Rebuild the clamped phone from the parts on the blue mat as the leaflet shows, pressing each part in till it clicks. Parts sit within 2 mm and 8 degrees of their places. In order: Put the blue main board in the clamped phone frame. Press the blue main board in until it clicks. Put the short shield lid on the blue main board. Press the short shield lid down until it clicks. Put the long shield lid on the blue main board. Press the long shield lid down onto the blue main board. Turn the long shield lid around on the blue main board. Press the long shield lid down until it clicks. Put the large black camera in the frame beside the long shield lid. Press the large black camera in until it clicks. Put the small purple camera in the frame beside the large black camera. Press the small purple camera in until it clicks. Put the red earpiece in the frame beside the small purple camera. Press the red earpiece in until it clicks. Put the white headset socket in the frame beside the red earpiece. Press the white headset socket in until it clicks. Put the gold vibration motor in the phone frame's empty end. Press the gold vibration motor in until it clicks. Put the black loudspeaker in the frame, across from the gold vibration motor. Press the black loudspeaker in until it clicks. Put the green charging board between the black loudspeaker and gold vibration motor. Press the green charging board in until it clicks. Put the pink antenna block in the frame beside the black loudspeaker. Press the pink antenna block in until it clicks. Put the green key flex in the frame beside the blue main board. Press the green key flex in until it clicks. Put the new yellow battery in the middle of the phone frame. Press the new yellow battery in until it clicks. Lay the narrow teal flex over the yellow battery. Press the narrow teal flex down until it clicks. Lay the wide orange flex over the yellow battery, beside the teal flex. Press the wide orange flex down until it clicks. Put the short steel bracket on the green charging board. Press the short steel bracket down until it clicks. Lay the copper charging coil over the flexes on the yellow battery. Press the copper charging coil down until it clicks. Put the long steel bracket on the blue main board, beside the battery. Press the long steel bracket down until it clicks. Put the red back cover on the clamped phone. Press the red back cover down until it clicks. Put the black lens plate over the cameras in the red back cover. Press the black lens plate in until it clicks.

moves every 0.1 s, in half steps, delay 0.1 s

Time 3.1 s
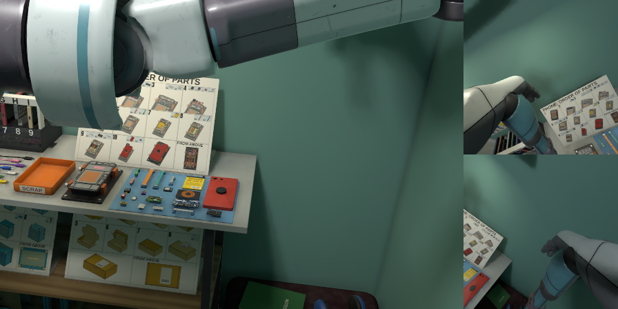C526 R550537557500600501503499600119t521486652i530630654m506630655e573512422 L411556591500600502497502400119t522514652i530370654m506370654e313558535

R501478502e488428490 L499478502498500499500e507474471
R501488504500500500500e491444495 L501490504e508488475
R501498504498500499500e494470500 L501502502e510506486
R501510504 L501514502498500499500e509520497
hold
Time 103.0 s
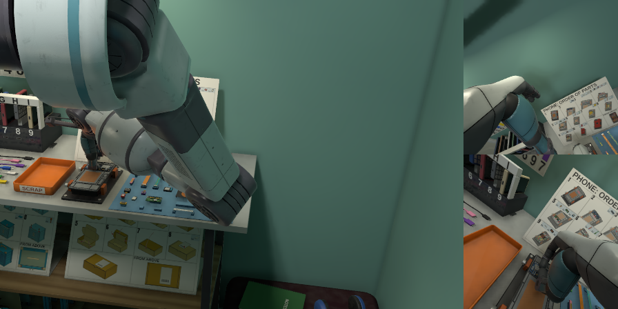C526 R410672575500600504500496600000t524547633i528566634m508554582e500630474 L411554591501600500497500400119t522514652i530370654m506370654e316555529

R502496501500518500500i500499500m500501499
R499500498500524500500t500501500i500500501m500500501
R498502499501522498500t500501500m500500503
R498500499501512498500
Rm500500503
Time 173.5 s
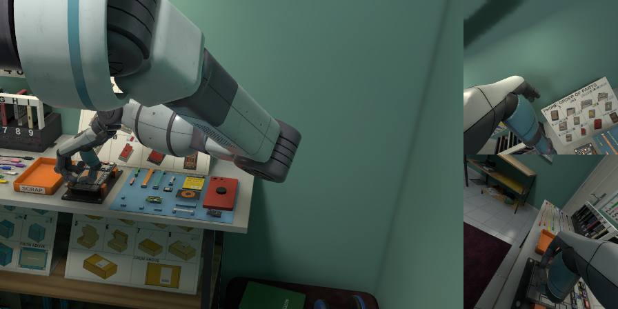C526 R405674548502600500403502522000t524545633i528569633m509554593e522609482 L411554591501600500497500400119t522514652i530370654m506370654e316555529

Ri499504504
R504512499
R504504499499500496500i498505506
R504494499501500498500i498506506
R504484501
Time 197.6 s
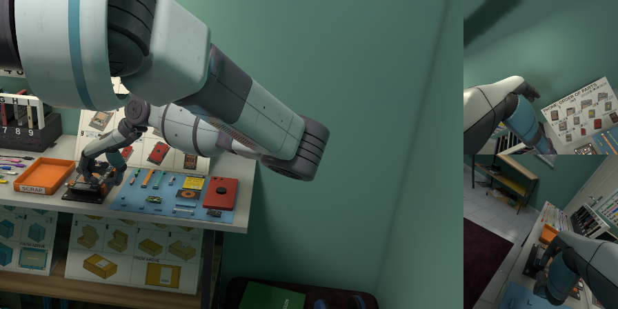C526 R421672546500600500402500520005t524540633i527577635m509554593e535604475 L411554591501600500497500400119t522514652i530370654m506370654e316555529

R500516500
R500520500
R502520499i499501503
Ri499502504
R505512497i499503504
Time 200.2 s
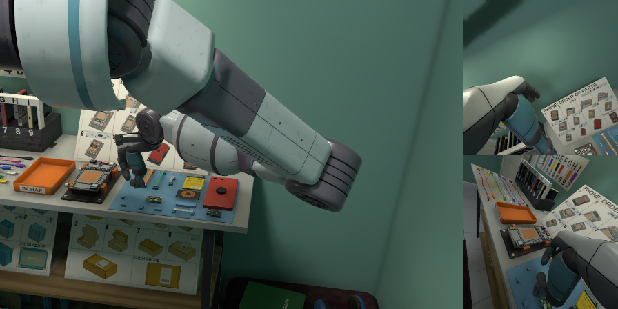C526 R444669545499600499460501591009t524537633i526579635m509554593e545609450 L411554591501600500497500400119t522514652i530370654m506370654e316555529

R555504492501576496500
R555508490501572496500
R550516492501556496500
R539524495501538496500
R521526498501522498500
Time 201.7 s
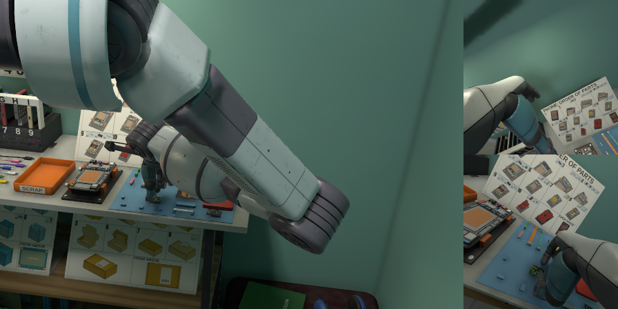C526 R457677544500600500519500598009t524537633i526579635m509554593e539620440 L411554591501600500497500400119t522514652i530370654m506370654e316555529

R498514499
R500510500
R500506500
R500504500
R500504500
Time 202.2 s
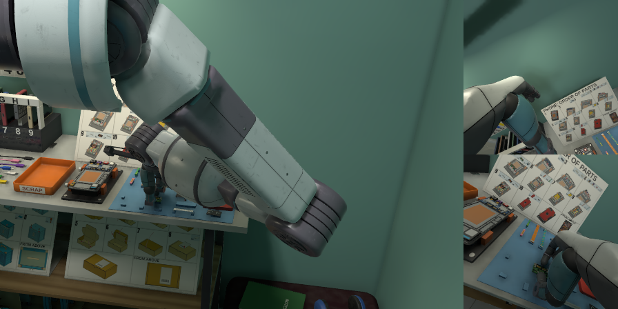C526 R457680544500600500519500598009t524537633i526579635m509554593e538621439 L411554591501600500497500400119t522514652i530370654m506370654e316555529

hold
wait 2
Rt500505500i500496500
Rt500506500i500495500
Ri500495500
Rt500500499i500499499
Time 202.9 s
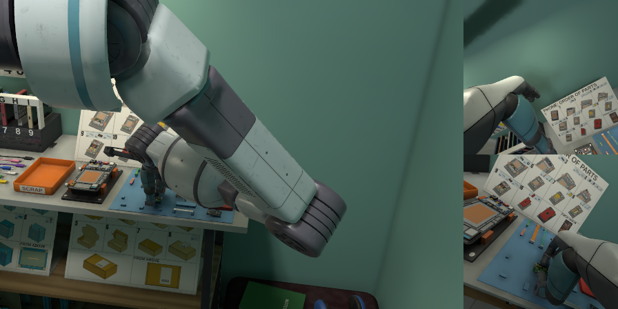C526 R457680544500600500519500598005t524540634i526577636m509554593e538621439 L411554591501600500497500400119t522514652i530370654m506370654e316555529

Rt501502498i501497498m500500497
Ri501496497m500499496
Rt501503499
Rt500503499m500500496
Rm500500496
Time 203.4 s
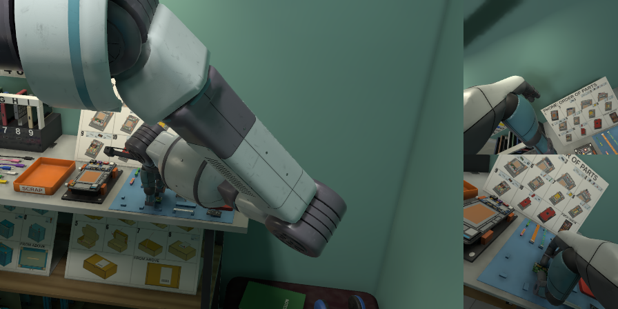C526 R457680544500600500519500598005t525540633i527577635m509553589e538622439 L411554591501600500497500400119t522514652i530370654m506370654e316555529

Rm500500496
Rm500500496
R500492500
R500482500m500501497
R496468501
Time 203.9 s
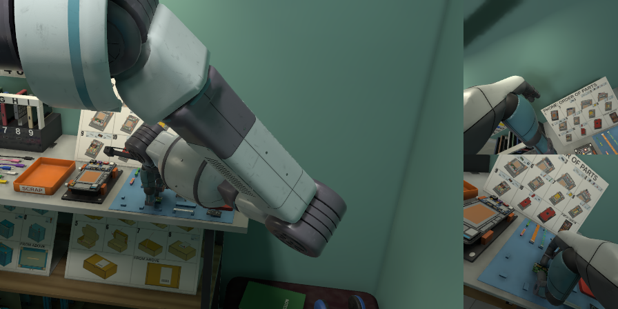C526 R457679544500600500519500598005t525540633i527577635m509554583e538621440 L411554591501600500497500400119t522514652i530370654m506370654e316555529

R489456501
R472456502
R445468502e467518534
R420484503e444532541
R402494506e424542544
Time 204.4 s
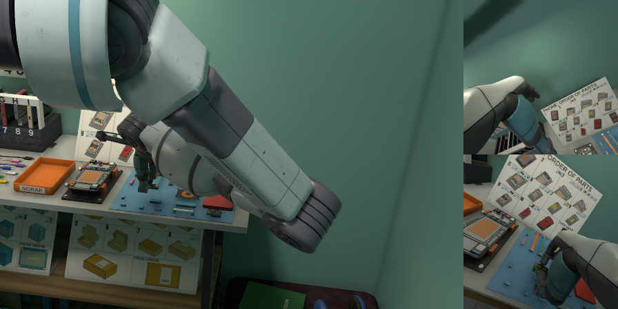C526 R448670544500600500519500598005t525540633i527577635m509555582e531625446 L411554591500600500497500400119t522514652i530370654m506370654e316555529

R396500506500502500500e414546543
R396500506e412542542
R402500506500502500500e415536539
R413498505500502500500e422526535
R426504503e436520526
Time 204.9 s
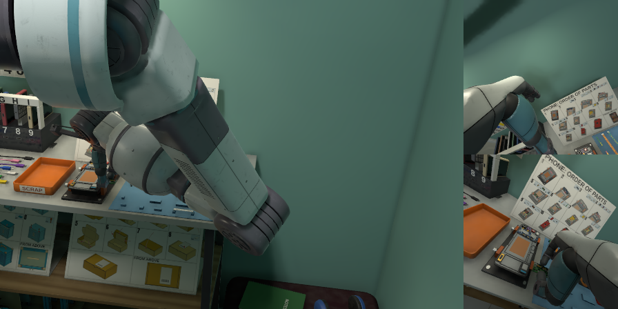C526 R421669546500600500521500598005t525540633i527577635m509555582e509635457 L411554591500600500497500400119t522514652i530370654m506370654e316555529

R439508502e446516519
R456512501e461512511
R475514501e478508504
R489514501e489504501
hold
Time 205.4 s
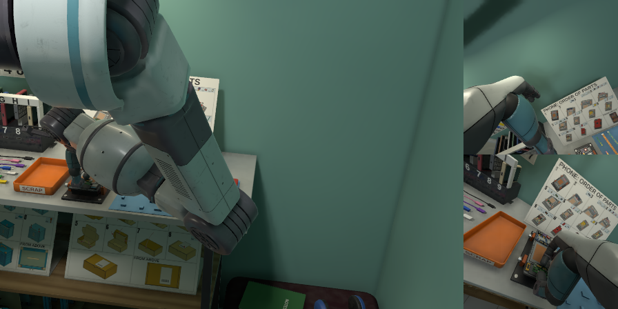C526 R409671546501600499521500598005t525540633i527577635m509555582e500638460 L411554591501600500497500400119t522514652i530370654m506370654e316555529

R498502499
hold
hold
hold
R502502501
hold
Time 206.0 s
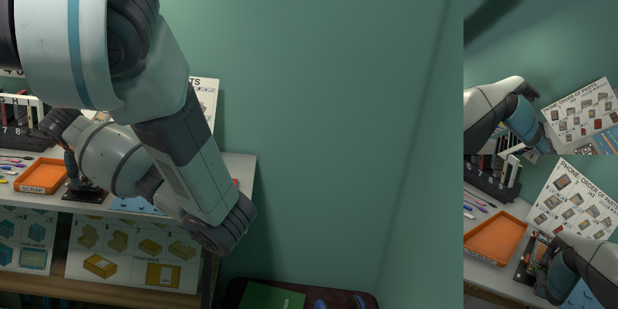C526 R408673546500600500521500598005t525540633i527577635m509555582e500638460 L411554591501600500497500400119t522514652i530370654m506370654e316555529

R500504500
R500504500
R500504500
R500502500
hold
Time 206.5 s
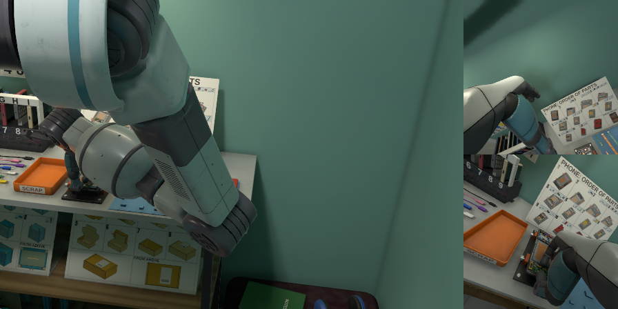C526 R409674546500600500521500598005t525540633i527577635m509555582e500638459 L411554591501600500497500400119t522514652i530370654m506370654e316555529

hold
Rt500502499i500498499
Rt500499500i500499500
Ri500501500
Rt500499500
hold
R500498500i500501500
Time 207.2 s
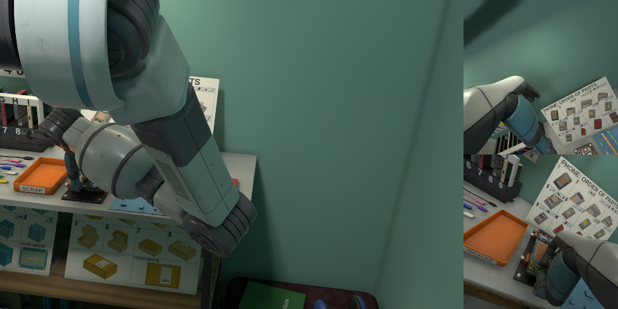C526 R409674546500600500521500598007t524539633i526577635m509555582e500638459 L411554591501600500497500400119t522514652i530370654m506370654e316555529

R500494500
R500490500m500500503
R499488496m500500507
R500492485500498500500m500500508
R501496477m500500507
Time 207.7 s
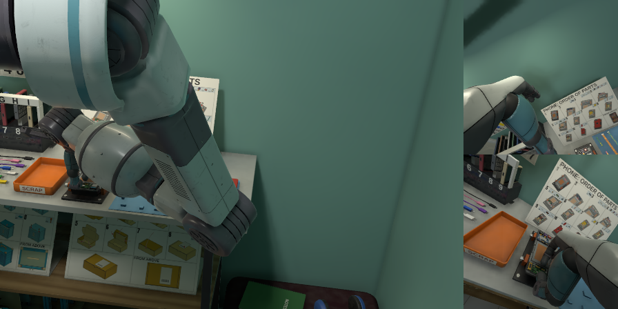C526 R408671545500600500520500598007t524538633i526578635m509554588e500638459 L411554591501600500497500400119t522514652i530370654m506370654e316555529

R499500475
R499504481m500500503
R500510492
R500512500
R500514500
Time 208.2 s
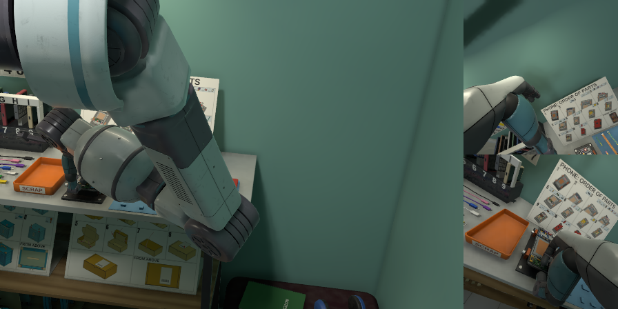C526 R409672541500600500520500598007t524538633i526578635m509554593e501639456 L411554591501600500497500400119t522514652i530370654m506370654e316555529

R500516500
R499522498e502500499
R499524498i499502503
Ri499503504
R499514496i499503505
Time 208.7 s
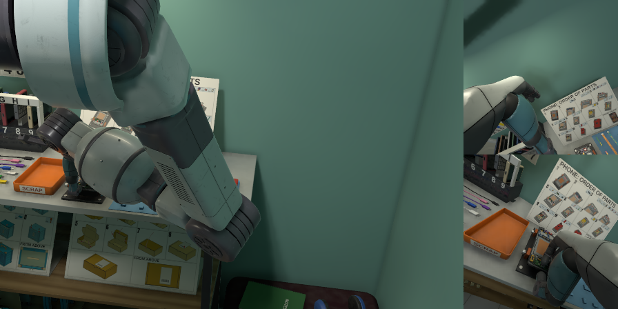C526 R409674542500600501520499598007t524538633i527576632m509554593e502639456 L411554591500600500497500400119t522514652i530370654m506370654e316555529

R499504496i499504506
R499494498
R502484499i499503505
R504480499i499503503
R508482500i499500500
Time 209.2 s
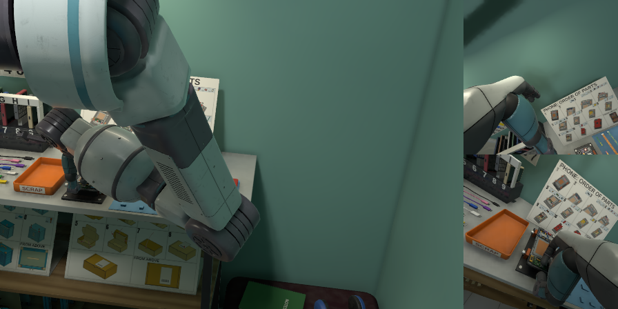C526 R409670541500600500520500598009t524538633i526580638m509554593e502639457 L411554591501600500497500400119t522514652i530370654m506370654e316555529

R507488498i501498497
Ri501498497
hold
hold
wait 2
R510502509500494500500t500502500i500496500
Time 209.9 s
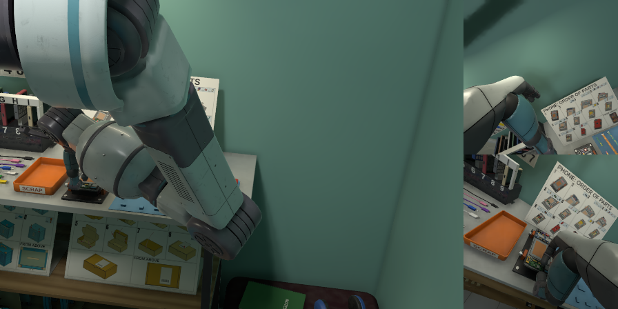C526 R410669541500600500520500598008t524538633i526578635m509554593e502638457 L411554591501600500497500400119t522514652i530370654m506370654e316555529

R519500518500484500500t500504500i500495500
R529500530499468502500e560464514
R535500538499454502500t500504500i501496500e580448518
R543500544499440502500i500498500e594432522
R544500547499426502500t500499500i500499500
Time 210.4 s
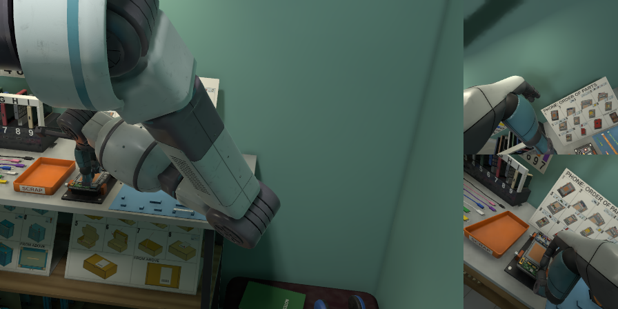C526 R415669546501600500498500600001t524542633i527573635m509554593e513631460 L411554591501600500497500400119t522514652i530370654m506370654e316555529

R544500547499420502500t500501499i500498499m500500499
R542498546499422504500t500501500i500499500m500500501
R539498543499426504500t500501500m499500500
R536500540499430504500t500503499i500498499m500500498
R536500538499436504500t500501500i500501500m500500501e525432547
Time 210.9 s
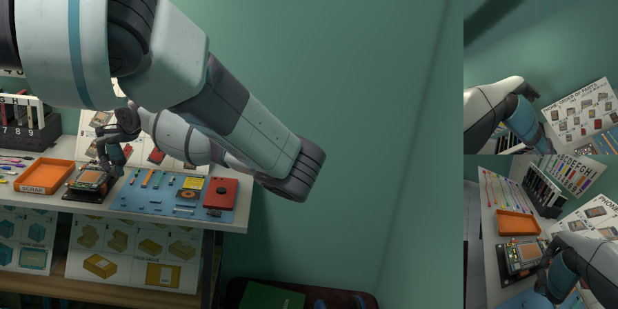C526 R426669558502600500434501575000t524544633i527571635m508554593e534609469 L411554591500600500497500400119t522514652i530370654m506370654e316555529

R538500541499440504500i500501500m500500501e514436550
R536504540499444504500e496454547
R533512537498454501500
R527520529498466501500
R516524515498482501500
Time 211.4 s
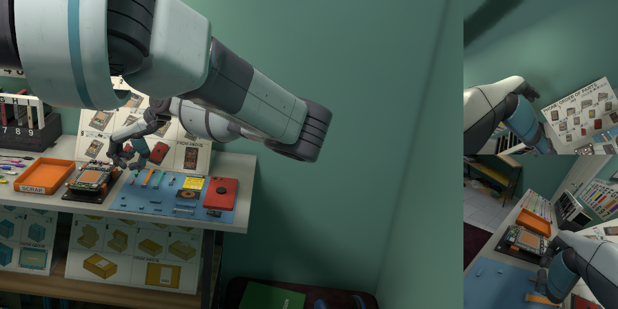C526 R437671569500600501404500528000t524545633i527572635m508554593e534596482 L411554591500600500497500400119t522514652i530370654m506370654e316555529

R508520507500494500500
R501512502
hold
R500500500500500500500
hold
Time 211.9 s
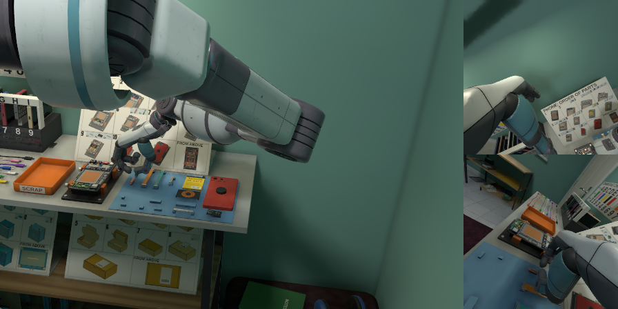C526 R438675571500600501403500522000t524545633i527572635m508554593e533598483 L411554591501600500497500400119t522514652i530370654m506370654e316555529

hold
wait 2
R499506496
R497514491
R497518491
R497518495
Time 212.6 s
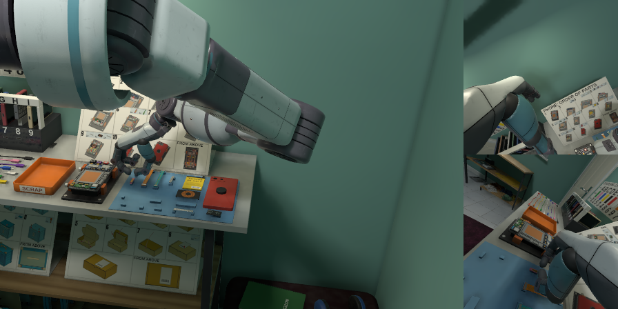C526 R438677570500600501403500522000t524545633i527572635m508554593e533599482 L411554591501600500497500400119t522514652i530370654m506370654e316555529

R501514498
R500512500
R500506500
R500504500
hold
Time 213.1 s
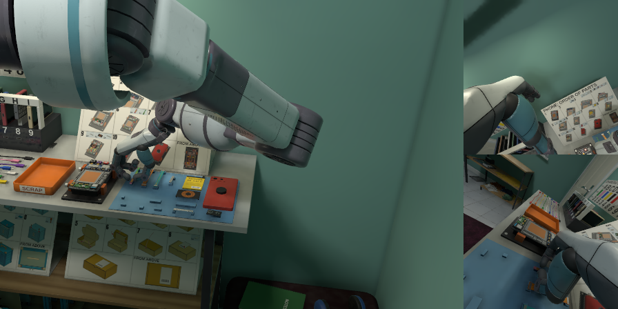C526 R438680569500600501403500522000t524545633i527572635m508554593e532600481 L411554591501600500497500400119t522514652i530370654m506370654e316555529

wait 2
Rt500503500i500497500
Rt500505500i501496500
Ri501495500
Rt499500500i500498500
Rt500501499i500498499m500500499
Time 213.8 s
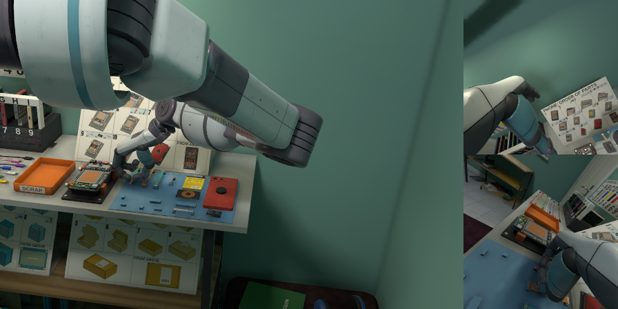C526 R438680569500600501403500522000t524547634i528569636m508554593e532600481 L411554591501600500497500400119t522514652i530370654m506370654e316555529

Rt500503498i500497498m500499496
hold
Rt501504498m500500496
Ri501496498m500500496
R500494500m500500496
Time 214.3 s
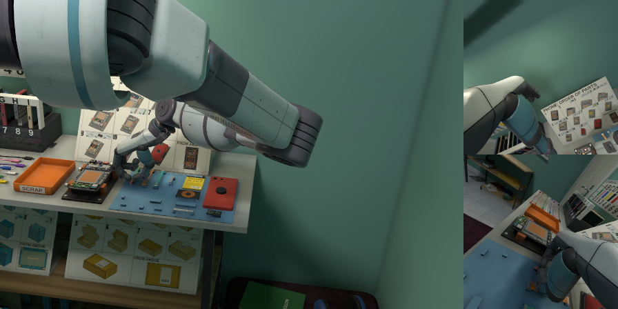C526 R438680569500600501403500522000t524547633i527569636m508554589e532600481 L411554591501600500497500400119t522514652i530370654m506370654e316555529

R500484500m500500496
R498470499m500500496
R493458496
R477458485m500501497
R459470469498498499500e505490506
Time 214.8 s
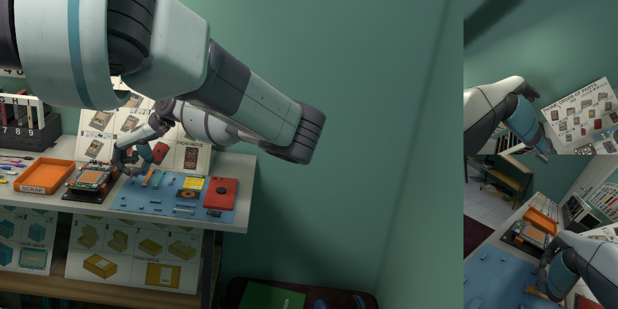C526 R437674569500600501403500522000t524547633i528569636m508554583e534598482 L411554591501600500497500400119t522514652i530370654m506370654e316555529

R446484458e498498506
R440492457e493506504
R445500462
R454508467
R466514475499498502500
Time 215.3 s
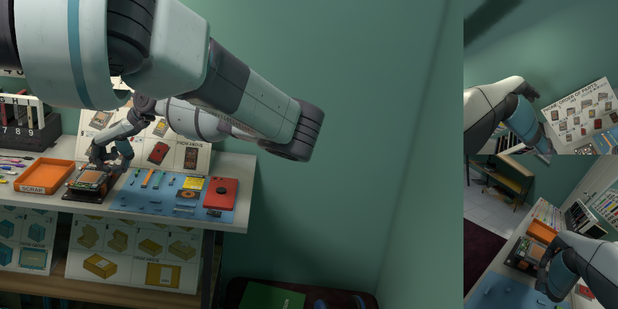C526 R423670558501600500402500522000t524547633i528569636m508555581e532599483 L411554591501600500497500400119t522514652i530370654m506370654e316555529

R481518486
R494516494
hold
hold
hold
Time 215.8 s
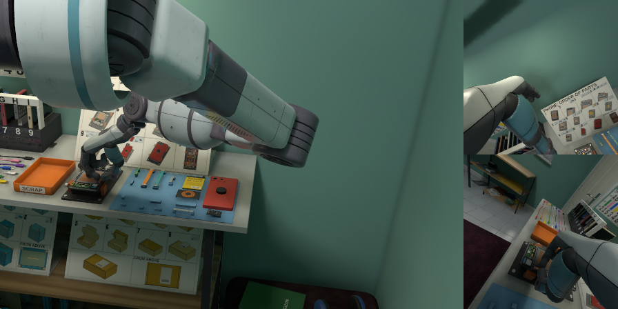C526 R419673555500600500402500521000t524547633i528569636m508555581e531601482 L411554591501600500497500400119t522514652i530370654m506370654e316555529

hold
hold
R498502499500502500500
hold
R500502500
R500502500
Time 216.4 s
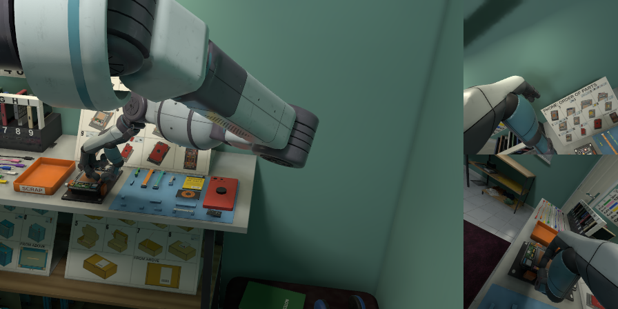C526 R419673555500600500402500522000t524547633i528569636m508555581e531601482 L411554591501600500497500400119t522514652i530370654m506370654e316555529

hold
R500502500
hold
hold
hold
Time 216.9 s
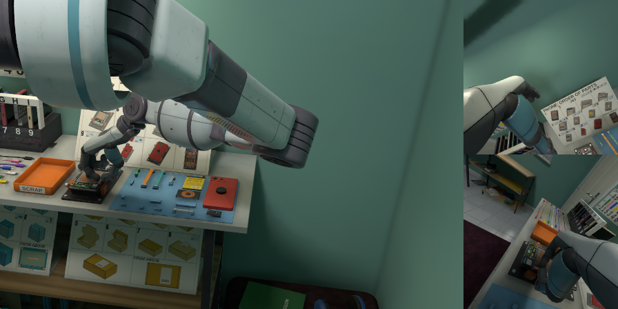C526 R419674555500600500402500522000t524547633i528569636m508555581e531601482 L411554591501600500497500400119t522514652i530370654m506370654e316555529

Rt500502499i500498499
Rt500499500i500499500
Ri500501500
Rt500499500
Rt500498500i500503500m500500501
Rt500499500m500499506
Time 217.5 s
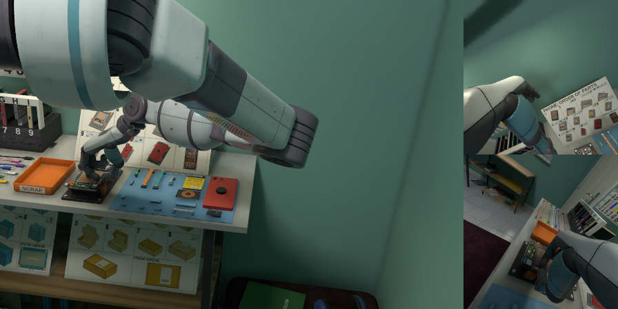C526 R419674555500600500402500521000t524546633i528569636m508555581e531601482 L411554591501600500497500400119t522514652i530370654m506370654e316555529

Rm500499509
Rm500500508
Rm500500505
R500498500m500500503
R500494500m500500502
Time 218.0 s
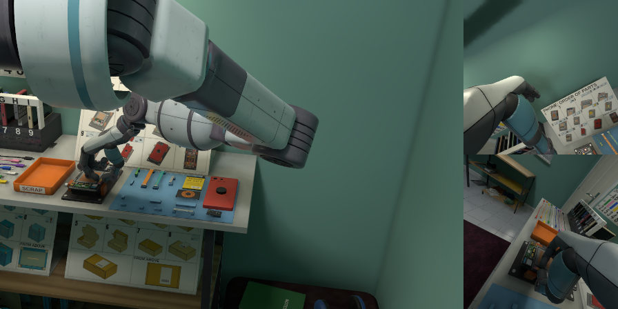C526 R419674555500600500402500522000t524545633i527572636m508554591e531601482 L411554591501600500497500400119t522514652i530370654m506370654e316555529

R500490500
R506492500
R521496498
R524502497
R515506498
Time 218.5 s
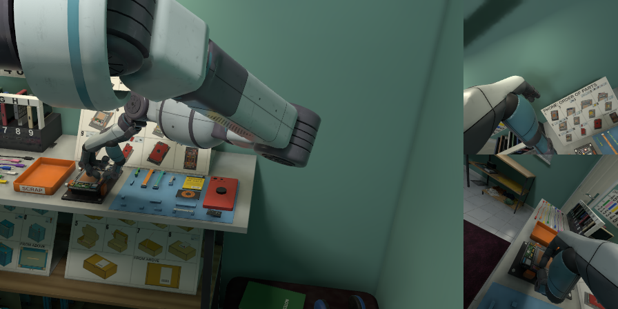C526 R421672555500600500402500522000t524545633i527572636m508554592e533600481 L411554591501600500497500400119t522514652i530370654m506370654e316555529

R502510501
R499514502
R498516499
R500520500501502498500i499501501
R502520499
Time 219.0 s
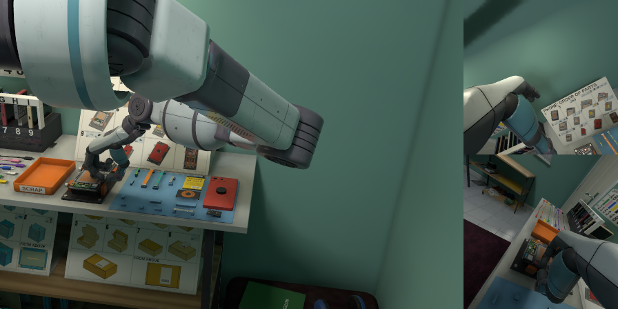C526 R422674555499600500402499522000t524545633i528570634m508554592e533600481 L411554591501600500497500400119t522514652i530370654m506370654e316555529

Ri498503503
R504512499i498504504
R504504499i498504505
R504494499i498504505
R503484503i498504504
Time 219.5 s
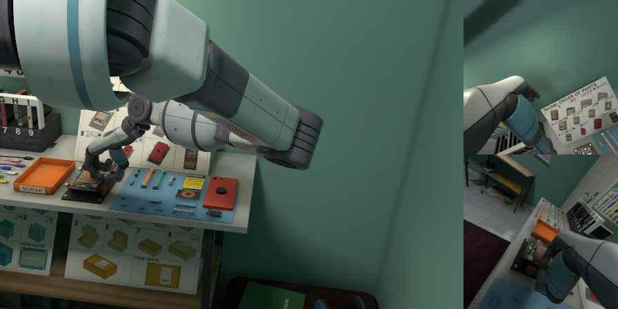C526 R422673555500600500403500522000t524545633i527570635m508554592e533600480 L411554591501600500497500400119t522514652i530370654m506370654e316555529

R502478507
R500478508i500500499
R500488506i500498498
hold
Ri500499499
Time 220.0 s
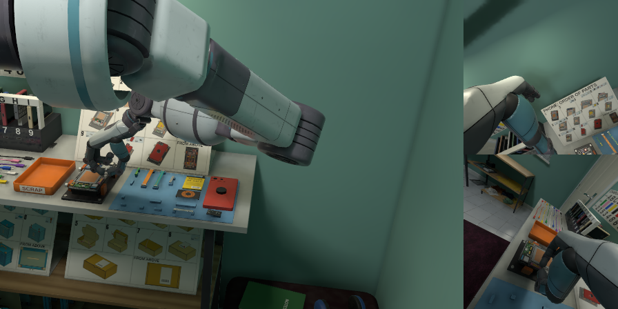C526 R423669556500600500403500522000t524545633i527573637m508554592e533599481 L411554591501600500497500400119t522514652i530370654m506370654e316555529

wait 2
R500500500
hold
R500500500
hold
R503500505
R510500514
R517500526e500490508
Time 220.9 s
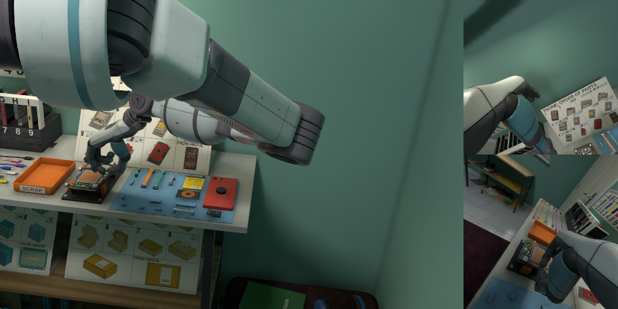C526 R423669557500600500403500522000t524545633i527572636m508554592e533599481 L411554591501600500497500400119t522514652i530370654m506370654e316555529

R524500537e498488512
R531500549500498500500
R538502560
R541500565
R542502563500500500500
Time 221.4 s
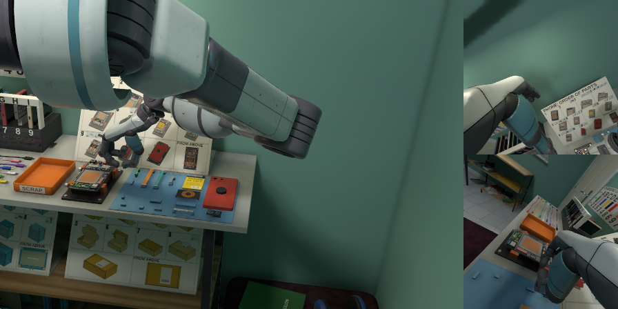C526 R432669572500600500402500521000t524545633i527572636m508554592e531596486 L411554591500600500497500400119t522514652i530370654m506370654e316555529

R538508555
R530514545
R520522531
R509522517
R503518505
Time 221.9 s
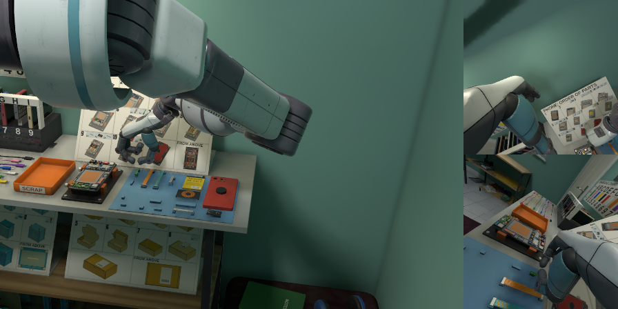C526 R439674582500600500402500521000t524545633i527572636m508554592e526598489 L411554591500600500497500400119t522514652i530370654m506370654e316555529

R502508501
hold
hold
hold
hold
R499506496
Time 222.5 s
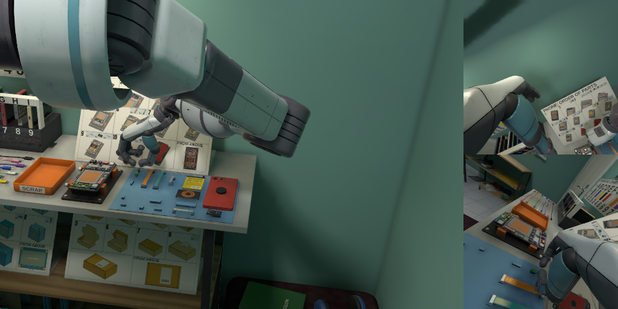C526 R440675583500600501402500522000t524545633i527572636m508554592e526598489 L411554591501600500497500400119t522514652i530370654m506370654e316555529

R498512493
R498518493
R497518495e501502498
R499514498
R500510500
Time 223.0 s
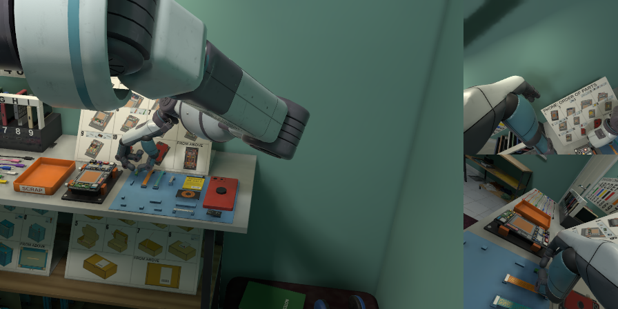C526 R439678581500600501402500522000t524545633i527572636m508554592e526599489 L411554591501600500497500400119t522514652i530370654m506370654e316555529

R500508500
hold
hold
hold
Rt500503500i501496500
R500502500t500505500i501495500
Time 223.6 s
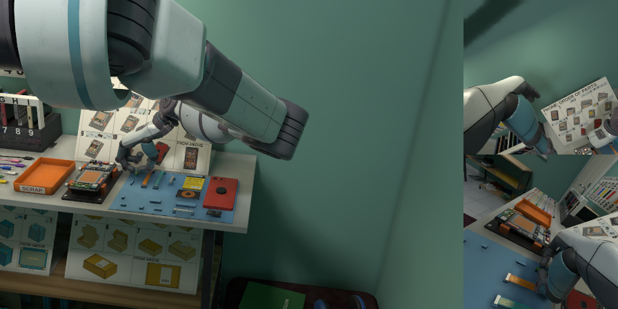C526 R439679581500600501402500522000t524545633i527572636m508554592e526599488 L411554591501600500497500400119t522514652i530370654m506370654e316555529

Ri501495500
Rt500500499i500499500
Rt500502498i500497498m500500499
Rt501503497i501496497m500500496
hold
